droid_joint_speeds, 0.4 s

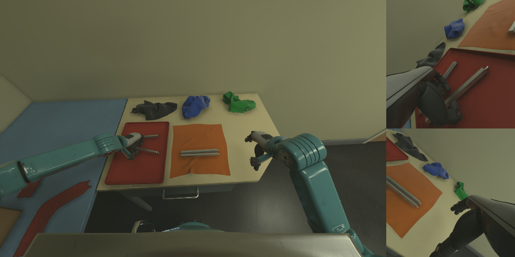R joints 3 22 -12 138 9 -95 24, 382 -223 953, 0 0 -100, 100 0 0, 96, tips 15 -12 123, 21 106 124, 4 106 125. L joints 45 53 -75 95 28 -38 50, 481 267 812, 0 0 -100, -97 23 0, 14, tips 18 -27 106, 17 -67 107, 6 -43 75. Torso joints 378. Base. Head 0 52. Camera 121 0 1427, 62 0 -78, 0 -100 0

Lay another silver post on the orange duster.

[0.00, 0.00, 0.00, 0.00, 0.00, 0.00, 0.00, 0.00, 0.000, 0.000, 0.000, 0.000, 0.000, 0.000, 0.000, 0.000, 0.000, -0.02, -0.02, -0.01, -0.07, 0.00, 0.06, -0.03, 0.86, 0.000, 0.000, 0.000, 0.000, 0.000, 0.000, 0.000, 0.000, 0.000, 0.000, 0.000, 0.000, 0.000, 0.00, 0.00]
